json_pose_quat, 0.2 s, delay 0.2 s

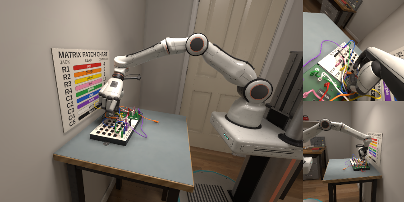R 757 -6 66, 10 -1 -100, 5 100 0, 10, tips 24 44 154, 25 88 156, 9 62 104, -14 57 93, -30 55 84. Base. Camera 557 677 413, 0 -94 -34, -100 -3 9
{"arm": {"position": [0.757, -0.006, 0.066], "rotation": [0.049, 0.026, 0.998, -0.002], "gripper": 0.010, "thumb": [0.024, 0.044, 0.154], "index": [0.025, 0.088, 0.156], "middle": [0.009, 0.062, 0.104], "ring": [-0.014, 0.057, 0.093], "little": [-0.030, 0.055, 0.084]}, "base": [0.000, 0.000, 0.000]}

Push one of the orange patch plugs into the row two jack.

{"arm": {"position": [0.760, -0.006, 0.044], "rotation": [0.016, 0.028, 0.999, 0.001], "gripper": 0.011, "thumb": [0.024, 0.043, 0.154], "index": [0.025, 0.090, 0.156], "middle": [0.009, 0.061, 0.105], "little": [-0.030, 0.056, 0.084]}}
